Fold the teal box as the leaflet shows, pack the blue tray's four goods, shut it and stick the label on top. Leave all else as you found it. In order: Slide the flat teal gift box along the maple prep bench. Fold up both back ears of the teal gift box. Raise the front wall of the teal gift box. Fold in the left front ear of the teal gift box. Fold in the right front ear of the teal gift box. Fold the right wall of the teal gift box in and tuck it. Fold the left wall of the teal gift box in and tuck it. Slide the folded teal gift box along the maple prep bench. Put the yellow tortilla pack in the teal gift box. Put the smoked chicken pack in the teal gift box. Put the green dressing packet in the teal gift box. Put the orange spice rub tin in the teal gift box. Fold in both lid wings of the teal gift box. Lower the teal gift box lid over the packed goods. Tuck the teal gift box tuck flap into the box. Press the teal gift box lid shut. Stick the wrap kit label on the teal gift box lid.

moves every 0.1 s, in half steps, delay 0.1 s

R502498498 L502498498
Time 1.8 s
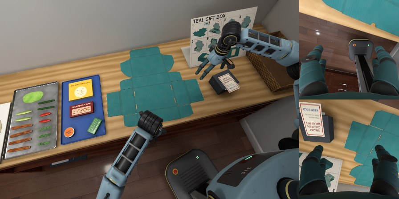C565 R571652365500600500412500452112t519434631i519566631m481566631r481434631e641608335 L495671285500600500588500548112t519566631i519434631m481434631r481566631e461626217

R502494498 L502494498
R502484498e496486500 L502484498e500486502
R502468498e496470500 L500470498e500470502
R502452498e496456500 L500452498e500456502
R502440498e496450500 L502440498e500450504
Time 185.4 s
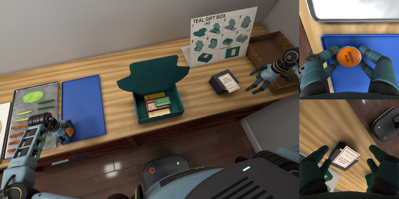C565 R630662351487599506454499411090t518447631i519552631m481553631r481447631e649615273 L379698295500600500478500597041t519528630i519471631m481471631r481529631e402617227

L504462500
L510444502
L530438507e502482490
L557442515
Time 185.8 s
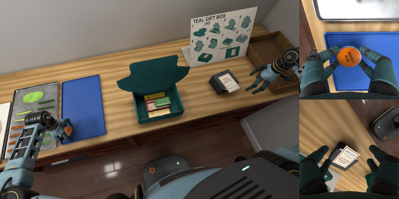C565 R629662351488599506454499411090t518447631i519552631m481553631r481447631e650614272 L380691296500600500478500597041t519528630i519471631m481471631r481529631e402615225

L587454524
L608466531
L620474534
L626476536
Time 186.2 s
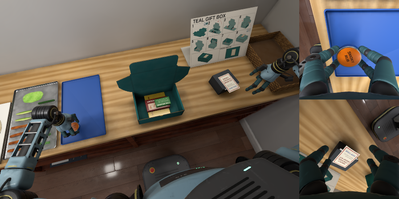C565 R630662351488599506454499411090t518447631i519552631m481553631r481447631e650614273 L396684301500600500478500597041t519528630i519471631m481471631r481529631e402613226

L628478536
L628478536e511480554
L628478534
L628478534
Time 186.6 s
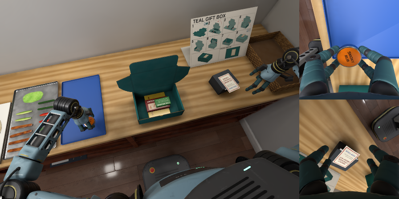C565 R630662351488599506454499411090t518447631i519552631m481553631r481447631e650614272 L420680308500600500478500597041t519528630i519471631m481471631r481529631e403610233

L626478534
L628478536
L626478536
L626478536
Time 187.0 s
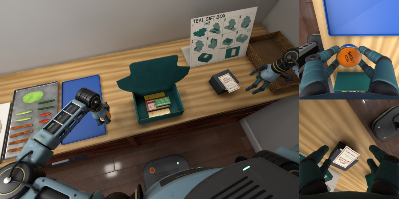C565 R630662351488599506454499411090t518447631i519552631m481553631r481447631e650615272 L442676315500600500478500597041t519528630i519471631m481471631r481529631e407607246

L626478536
L626480536e554478586
L626484538
L624488542
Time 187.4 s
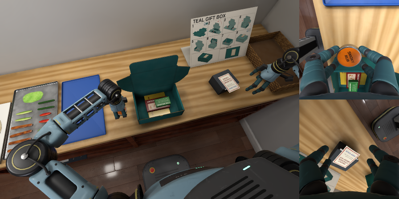C565 R630662351488599506454499411090t518447631i519552631m481553631r481447631e650614272 L463673321500600500478500597041t519528630i519471631m481471631r481529631e416604260

L620494544
L614496543
L602500539
L586502536
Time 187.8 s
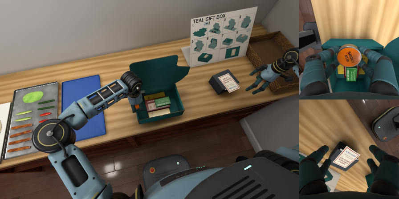C565 R630663351488599506454499411090t518447631i519552631m481553631r481447631e650614272 L480673328500600499478501597041t519528630i519471631m481471631r481529631e429603273

L569504529
L551502524
L535502514
L516500507
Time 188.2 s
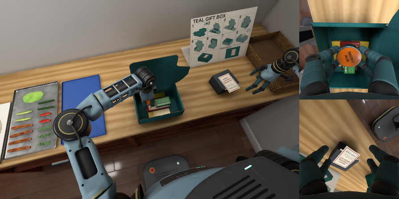C565 R630663351487599506454499411090t518447631i519552631m481553631r481447631e650614272 L491673333500600500478500597041t519528630i519471631m481471631r481529631e438604279

hold
hold
hold
hold
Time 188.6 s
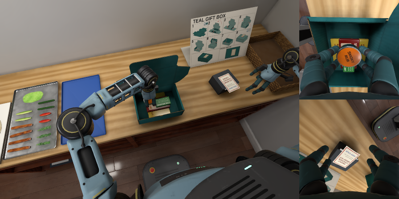C565 R630663351487599506454499411090t518447631i519552631m481553631r481447631e650614272 L492674334500600500478500597041t519528630i519471631m481471631r481529631e438605280

hold
L498498496
Lt500493499
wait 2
L498514498
L498530498
L498550498
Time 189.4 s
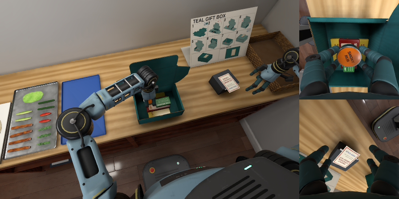C565 R630663351487599506454499411090t518447631i519552631m481553631r481447631e650614272 L491675333500600500478500597041t519528630i519471631m481471631r481529631e438605280

L498558496
L498556496
L500550496
L500540498
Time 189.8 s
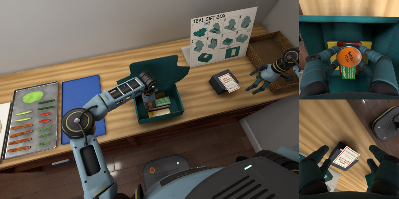C565 R630663351487599506454499411090t518447631i519552631m481553631r481447631e650614272 L491684333500600500478500597041t519528630i519471631m481471631r481529631e439610281

L500532498e510508506
L498520498e506506504
Le506500504
hold
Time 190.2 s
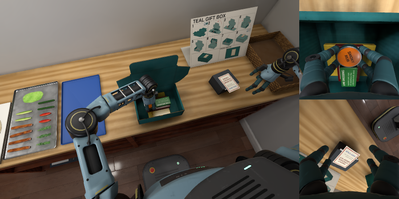C565 R630663351487599506454499411090t518447631i519552631m481553631r481447631e650614272 L491689333500600500478500597041t519528630i519471631m481471631r481529631e440611281

hold
hold
R486490499500498506500t500506500i500495500m500495500r500507500 Lt500494499i500511498m500512497r500488497
R470480501503494512500t500512500i500489500m500489500r500513500 Lt500498500i500504499m500504499r500496499
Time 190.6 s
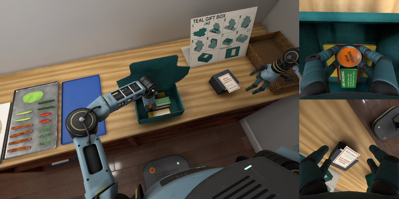C565 R629662351487599506454499411088t518448631i519552631m481552631r481448631e650614272 L491690333500600500478500597041t519529630i519471631m481471631r481529631e440611281

R452468504503490520500t500512500i500489500m500489500 Lt500501500i500499500m500499500r500501500
R440460507503488526500t500512500i500489500m500489500r500512500 L498494496t500503500i500497500m500497500r500503500
R428452507503484532500t500512500i500489500m500489500r500512500 L498478496t500505500i500495500m500495500r500505500
R418446510506482536500t500512500i500489500m500488500r500512500 L498456498t500508500i500492500m500493500r500507500
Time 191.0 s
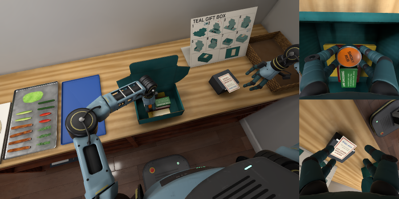C565 R620656353473596506461495408061t519463631i519540631m481540631r481462631e649613274 L491689333500600500478500597047t519532631i519468631m481468631r481532631e439611281

R412442510506482540500t500512500i500488500m500488500r500512500 L496430496t500506500
R408442510506480542500t500512500i500488500m500488500r500512500 L488412493500500498500i500496500
R406440510506480542500t500505500i500488500m500488500r500510500 L463406480502500492500
R404440510506480542500t500505500i500494500m500494500r500505500 L434406469503500484500
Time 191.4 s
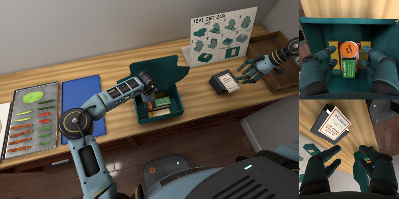C565 R605647355452587504473490404034t519476631i519526632m481526631r481475631e647611278 L490676333502600501478500597058t519537631i519463631m481463631r481537631e436605278

R402438513506480542500t500501500r500501500 L408418456505500476500
R402440513506482542500t500506499i500493498m500494498r500506498 L390428451505500472500
R404440512506482542500t500501500i500498500m500498500r500501500e478480533 L382432455504500468500
R406442512506480542500t500505499i500492498m500492498r500507498 L380432466504500466500
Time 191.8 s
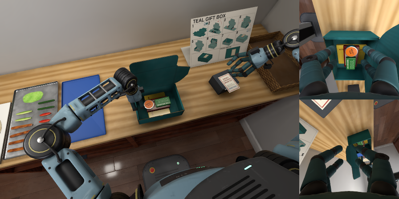C565 R588636357432573500487488402024t519480631i519520631m481521631r481480630e644608283 L473662325517599504478500597058t519537631i519463631m481463631r481537631e418603262

R408442512506480542500t500499501i500501501m500500501r500499501 L383424479506500464500
R406444512506480542500t500499500i500501500m500501500 L386420493506500462500
R400450513506482542500 L393420515508500458500
R395458515506482542500t500499500 L404424539508500456500
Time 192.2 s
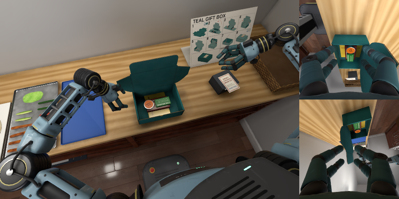C565 R569626360415553492503490401025t519479631i519521631m481521631r481479631e639606290 L453647325541591509478501597058t519537631i519463631m481463631r481537631e408605247

R387472517506482542500 L431440569508500460500
R381486518504482540500 L460460592508500464500
R383502517504484536500 L487480597507500472500
R389512515503488530500 L504494588505500478500
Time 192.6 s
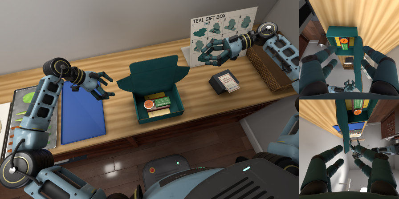C565 R549623363407533483516494401026t519479631i519521631m481521631r481479631e630608299 L446640340559580512479502598058t519537631i519463631m481463631r481537631e412607255

R402516511503490524500 L517508559503498486500
R418516506503492520500 L524516533504498492500
R436514503503494516500e455514530 L519514511
R452510500503496512500 Le506498510
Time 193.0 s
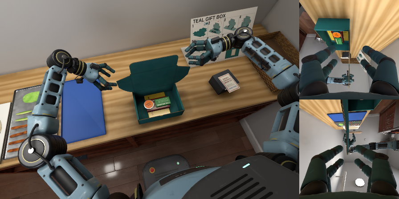C565 R536625364405524479521497402026t519479631i519521631m481521631r481479631e622611306 L449642346563576513478501598058t519537631i519463631m481463631r481537631e417609262

R472506499
L502500498
hold
hold
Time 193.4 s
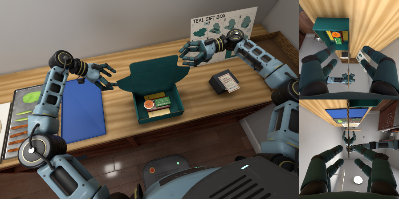C565 R533626365405521478522499402026t519479631i519521631m481521631r481479631e620612307 L449642346563576513478501598058t519537631i519463631m481463631r481537631e417608262

hold
R500498498
hold
hold
L504500498
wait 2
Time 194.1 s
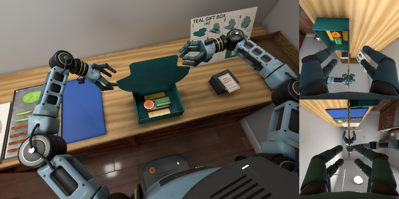C565 R533626365405521479522499402026t519479631i519521631m481521631r481479631e619612307 L449643346563576513478501598058t519537631i519463631m481463631r481537631e417608262

L502498496
hold
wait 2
R484500493 Lt500495500i500505500m500505500r500495500
R465500488
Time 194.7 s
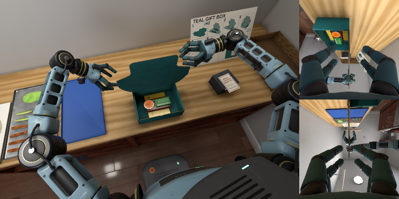C565 R532626365405521479522499402026t519479631i519521631m481521631r481479631e619612307 L449643346563576513478501598057t519537631i519463631m481463631r481537631e417608262

R449498484 Lt500495500i500505500m500505500r500495500
R443498483502500502500 Lt500495500i500505500m500505500r500495500
R449498484 Lt500495500i500505500m500505500r500495500
R459500486 Lt500499500i500501500m500501500r500499500
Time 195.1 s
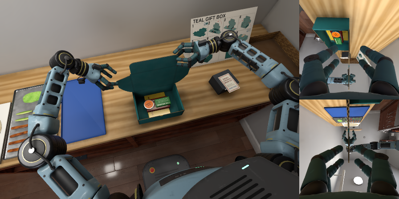C565 R523626362405521479522500402026t519479631i519521631m481521631r481479631e617612309 L449643346563576513478501598043t519529631i519470631m481470631r481530631e417608262

R475500489 Lt500496499i500507499m500507499r500493499
Lt499500500i500501500m500501500r500499500
R498498496 Lt500496500i500507499m500507499r500493499
Lt500501501i500499501m500500501r500500501
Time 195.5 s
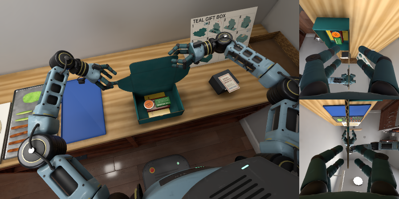C565 R520626362404521479521500402026t519479631i519521631m481521631r481479631e616612309 L449643346563576513478501598038t519528631i519474631m481474631r481526631e417608262

Lt500497500i500505500m500506500r500494500
Lt500501501i500498501m500498501r500502501
Lm500498500
Lt500501500
R504500498 Lr500502500
hold
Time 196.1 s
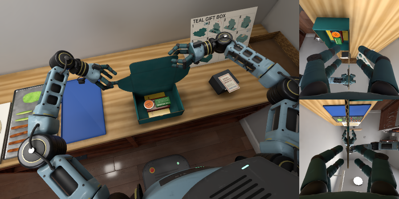C565 R520626362404521479522500402026t519479631i519521631m481521631r481479631e616612309 L449643346563576513478501598039t519528631i519473631m481473631r481527631e417608262

hold
hold
hold
Rt500505500i500496500m500496500r500505500
hold
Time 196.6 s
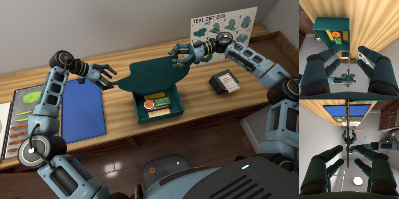C565 R521626362404521479522500402022t519481631i519520631m481520631r481481631e616612309 L449643346563576513478501598039t519528631i519472631m481472631r481528631e417608262

Rt500505500i500496500m500496500r500505500
Rt500505500i500496500m500496500r500505500
Rt500505500i500496500m500496500r500505500
Rt500505500i500496500m500496500r500505500
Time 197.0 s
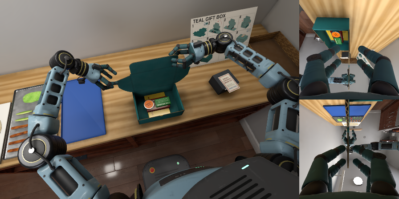C565 R521626362404521479522500402013t519486631i519516631m481516631r481486631e616612309 L449643346563576513478501598039t519528631i519472631m481472631r481528631e417608262

Rt500505500i500496500m500496500r500505500
Rt500505500i500496500m500496500r500505500
Rt500505500i500496500m500496500r500505500
Rt500505500i500496500m500496500r500505500
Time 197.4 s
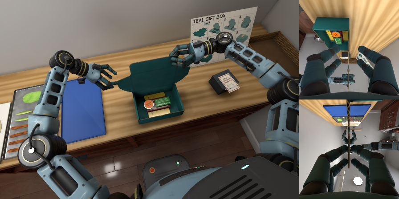C565 R521626362404521479522500402002t518493631i519511631m481511631r481492631e616612309 L449643346563576513478501598039t519528631i519472631m481472631r481528631e417608262

Ri500496500m500496500r500505500
Rt500500499i500501500m500498500
Rt500506497i500492497m500492497r500508496
Rt500512493i500483491m500483491r500517490
Rt500516492i500476487m500477487r500523486
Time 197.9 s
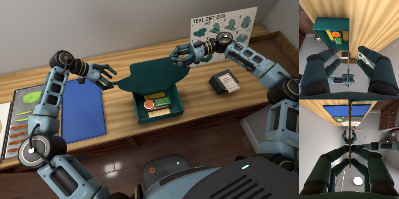C565 R520626362404521479522500402000t518495631i519509631m481509631r481495631e616612309 L449643346563576513478501598039t519528631i519472631m481472631r481528631e417608262

Rr500521487
hold
Ri500478488
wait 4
R502498496502500500500
R502498494506500500500
R504498492512500501500
R503500488518500505500
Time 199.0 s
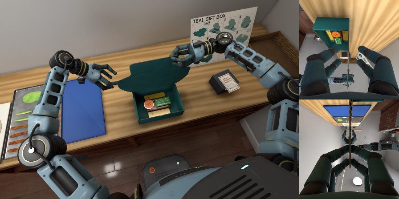C565 R520626361404521479522503402000t519496630i519509630m481509630r481495631e617612309 L449643346563576513478501598039t519528631i519472631m481472631r481528631e417608262

R505500486528500507500
R505502482536500508500
R505502480542500508500
R507506478545498510500
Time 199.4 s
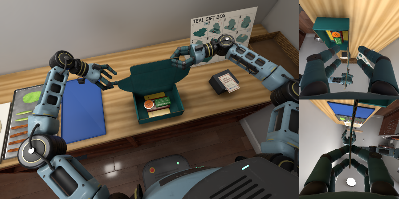C565 R521626359404521484521521405000t519496630i519509631m481508630r481494631e621613307 L449643346563576513478501598039t519528631i519472631m481472631r481528631e417608262

R507508478547498510500e525512485
R505510480547500510500t500512493i500477487r500523486e523510485
R505512482549500510500
R505516482549500510500
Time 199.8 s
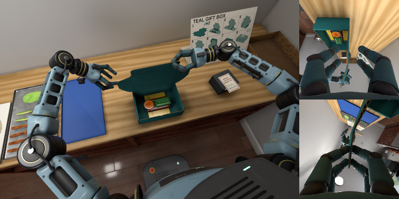C565 R522627355402518488519547414000t519497630i519510631m481507630r481493631e626615303 L449643346563576513478501598039t519528631i519472631m481472631r481528631e417607262

R505518484549500510500
R505518484549500510500
R505520486547500510500
R505522486547500510500
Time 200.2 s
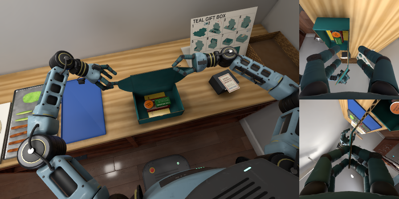C565 R522629353401515493515570430000t518496630i519509630m481507630r481493631e629619300 L449643346563576513478501598039t519528631i519472631m481472631r481528631e417608262

R503524488547500510500
R503524488547500510500
R504524490547500510500
R504526492547500510500
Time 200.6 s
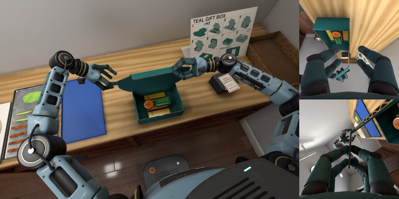C565 R523633350401510497510588454000t518495630i519508630m481507630r481494631e632623298 L449643346563576513478501598039t519528631i519472631m481472631r481528631e417608262

R504526494547500510500t500513494m500481489
R504526494547500510500
R504526494547500510500
R502526496547500510500e498524496
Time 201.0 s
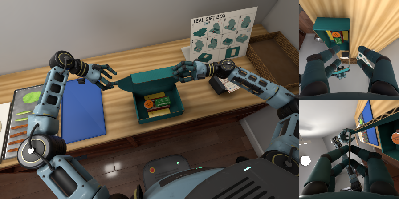C565 R523636349400504499504598480000t518495630i519508630m481507630r481494631e632628296 L449643346563576513478501598039t519528631i519472631m481472631r481528631e417608262

R502526498547500510500
R502526500547500510500
R502526502547500510500
R500526504547500510500
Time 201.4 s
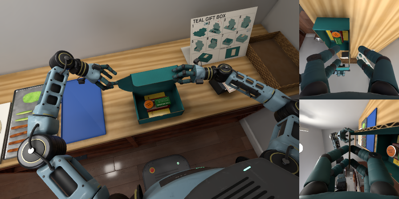C565 R523639349400499499499600504000t518495631i519508630m481507630r481494631e632632295 L449643346563576514478501598039t519528631i519472631m481472631r481528631e417608262

R500526504545500510500
R500526506545500510500
R500526506545500510500
R500526508547500510500
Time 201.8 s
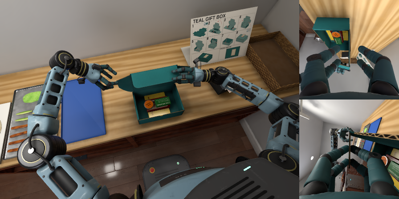C565 R523643350400493498492594533000t519494631i519508630m481507630r481494631e630638295 L449643346563576514478501598039t519528631i519472631m481472631r481528631e417608262

R500522508540500508500
R500518508530500507500
R500512506518500503500
hold
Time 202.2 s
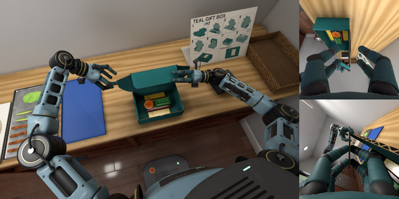C565 R523646351401490496489587549000t519494631i519508630m481507630r481494631e627642296 L449643346563576514478501598039t519528631i519472631m481472631r481528631e417608262

R502504500504500500500
hold
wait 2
Rt500507497i500489495m500490495r500513494
Rt500499500i500499500m500501500r500501500
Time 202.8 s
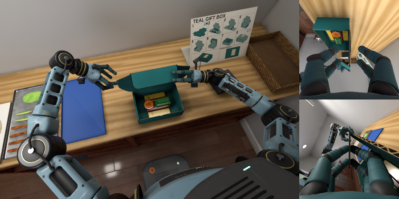C565 R523646352401489496489586550000t519494631i519508630m481508630r481494631e627642296 L449643346563576513478501598039t519528631i519472631m481472631r481528631e417608262

Rt500498500i500502500m500502500r500498500
Rt500496500i500504500m500504500r500496500
Rt500489500i500511500m500511500r500489499
Rt500479499i500520500m500519500r500479498
Rt500478499i500516501m500516501r500478498
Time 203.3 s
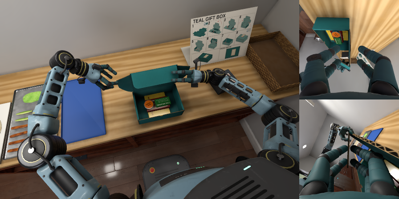C565 R523646352401490496489586550019t519483631i519517631m481517630r481481632e627642296 L449643346563576513478501598039t519528631i519472631m481472631r481528631e417608262

Rt500488499r500482497
Rt500497500i500506500
Rt500502501i500505500m500502500
R502498500496500500500r500501500
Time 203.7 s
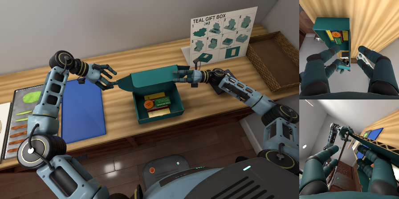C565 R523646352401490496489586550041t519471631i519528631m481527631r481461629e627642296 L449643346563576514478501598039t519528631i519472631m481472631r481528631e417608262

R502496498490500498500i500503500m500501500r500505501
R504490494482500497500i500501500r500508501
R506488492474500495500i500499500r500510501
R508484492466500494500i500498500r500510501
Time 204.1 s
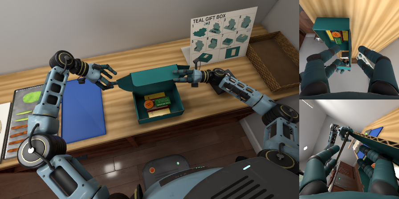C565 R523645351400491497491590542042t519472631i519530631m481528631r481465630e628641295 L449643346563576513478501598039t519528631i519472631m481472631r481528631e417608262

R510482492460500492500r500510501
R512478491457500490500r500509500e520462499
R516478491455500490500r500508500
R520476495453500490500
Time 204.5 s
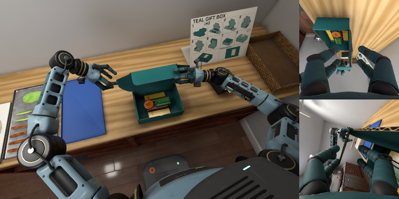C565 R525642350400496499496598519041t519472631i519528631m481528631r481472631e632635295 L449643346563576513478501598039t519528631i519472631m481472631r481528631e417608262

R526478501453500490500
R532476504453500488500r500503499
R536476506453500488500
R536476506453500490500r500501499
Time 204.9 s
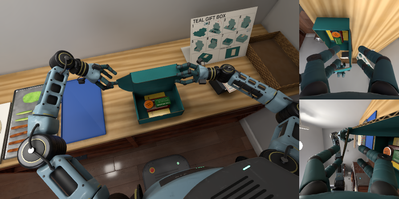C565 R530638351400502499502600491040t519472631i519528631m481528631r481476631e635629293 L449643346563576513478501598039t519528631i519472631m481472631r481528631e417608262

R534476504453500490500r500498500
R534478506455502488500r500496501
R533482510457504484500
R531488513459508480500
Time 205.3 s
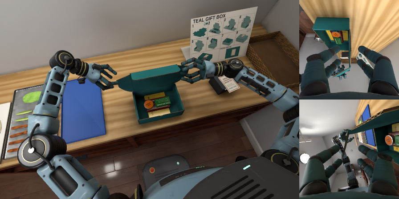C565 R535635352400508499508594468040t519472631i519528631m481528631r481474631e637625292 L449643346563576513478501598039t519528631i519472631m481472631r481528631e417608262

R529492515461510476500
R527494517463512472500r500499500
R527494517465514470500
R527494519465514470500
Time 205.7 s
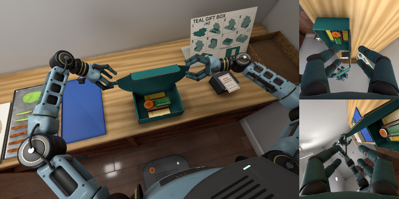C565 R540634355402522501518583447040t519472631i519528631m481528631r481472631e638620292 L449643346563576513478501598039t519528631i519472631m481472631r481528631e417608262

R527496519465514470500
R527496519465514470500
R525496519465514470500
R525496519465514470500e481468519
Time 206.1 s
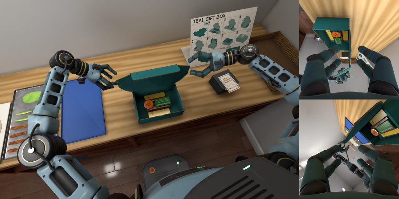C565 R545634359409541503527563427040t519472631i519528631m481528631r481472631e637616293 L449643346563576513478501598039t519528631i519472631m481472631r481528631e417608262

R525496519465514472500
R523498519465514470500
R519502519467514470500
R513508519467514470500
